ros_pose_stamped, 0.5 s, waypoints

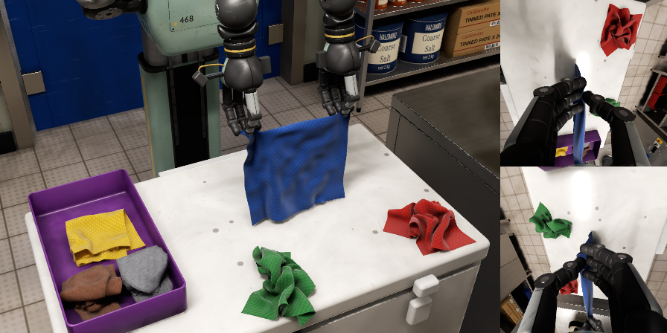R 560 -91 1103, 20 0 -98, -98 1 -20, 0, tips 0 -6 143, 23 4 144, 0 11 147, -23 4 145. L 564 127 1089, 21 1 -98, 98 -1 21, 0, tips 0 7 143, 23 -5 144, 0 -11 146, -23 -5 144. Base. Camera 1491 -527 1780, -72 34 -60, 43 90 0
right_pose: {position: {x: 0.5597, y: -0.0905, z: 1.1028}, orientation: {x: -0.700, y: 0.707, z: -0.072, w: 0.072}}
right_gripper: {position: 0.0000}
right_thumb: {thumb_x: 0.0000, thumb_y: -0.0056, thumb_z: 0.1430}
right_index: {index_x: 0.0230, index_y: 0.0039, index_z: 0.1443}
right_middle: {middle_x: 0.0000, middle_y: 0.0107, middle_z: 0.1471}
right_ring: {ring_x: -0.0230, ring_y: 0.0036, ring_z: 0.1446}
left_pose: {position: {x: 0.5639, y: 0.1274, z: 1.0889}, orientation: {x: 0.706, y: 0.700, z: 0.078, w: 0.070}}
left_gripper: {position: 0.0000}
left_thumb: {thumb_x: 0.0000, thumb_y: 0.0066, thumb_z: 0.1426}
left_index: {index_x: 0.0230, index_y: -0.0054, index_z: 0.1444}
left_middle: {middle_x: 0.0000, middle_y: -0.0105, middle_z: 0.1463}
left_ring: {ring_x: -0.0230, ring_y: -0.0051, ring_z: 0.1443}
base: {forward: 0.0000, left: 0.0000, turn_left: 0.000}

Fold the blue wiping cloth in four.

right_pose: {position: {x: 0.5241, y: -0.0905, z: 1.0715}, orientation: {x: -0.701, y: 0.706, z: -0.069, w: 0.069}}
right_thumb: {thumb_x: 0.0000, thumb_y: -0.0002, thumb_z: 0.1407}
right_index: {index_x: 0.0230, index_y: 0.0046, index_z: 0.1443}
right_middle: {middle_x: 0.0000, middle_y: 0.0027, middle_z: 0.1438}
right_ring: {ring_x: -0.0230, ring_y: 0.0044, ring_z: 0.1446}
left_pose: {position: {x: 0.5290, y: 0.1281, z: 1.0583}, orientation: {x: 0.706, y: 0.700, z: 0.079, w: 0.071}}
left_gripper: {position: 0.0002}
left_thumb: {thumb_x: 0.0000, thumb_y: 0.0020, thumb_z: 0.1403}
left_index: {index_x: 0.0230, index_y: -0.0061, index_z: 0.1445}
left_middle: {middle_x: 0.0000, middle_y: -0.0050, middle_z: 0.1444}
left_ring: {ring_x: -0.0230, ring_y: -0.0053, ring_z: 0.1443}
base: {forward: 0.0001, left: 0.0000, turn_left: 0.000}
